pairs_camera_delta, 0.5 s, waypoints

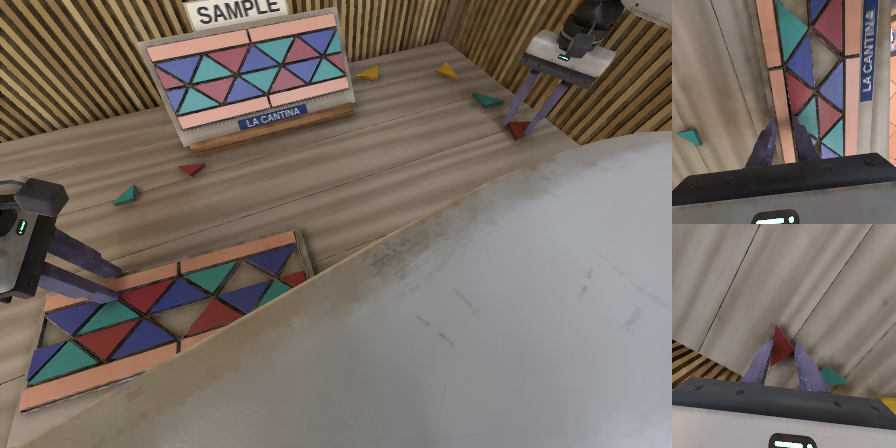R 425 -235 609, 0 52 86, -74 -58 35, 40. L -344 89 393, 0 52 85, 30 81 -50, 29. Base. Camera 1270, 0 -52 -86

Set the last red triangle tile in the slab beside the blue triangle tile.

R: position x=-66 y=+10 z=-63 rotation rx=-0.2 ry=+2.0 rz=+3.1 grip=-39 | L: position x=-7 y=-35 z=-17 rotation rx=+0.0 ry=-2.9 rz=-4.7 grip=+15
